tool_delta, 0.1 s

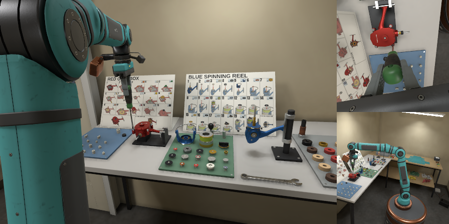R -189 192 848, 0 100 0, -15 0 -99, 31. Base. Camera 430, -2 33 94, 100 7 0

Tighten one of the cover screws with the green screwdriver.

R500500501500500574469 B500500500
